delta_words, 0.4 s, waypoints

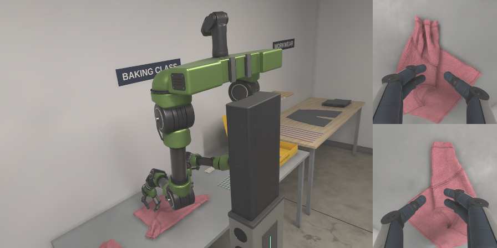R -79 922 1445, 1 100 0, 24 0 -97, 34, tips 0 -26 146, 12 25 146, -12 25 146. L -302 923 1238, 0 100 -1, -93 0 37, 34, tips 0 26 146, 12 -25 147, -12 -25 147. Base. Camera 1040, -3 32 95, 99 10 0

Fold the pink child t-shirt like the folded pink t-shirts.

R left 12 down 95 near 3 cw 1 open 1t500500500i500500501m500500500 L right 7 down 92 away 15 ccw 1 open 1t500500500i500500500m500500500 B500500500
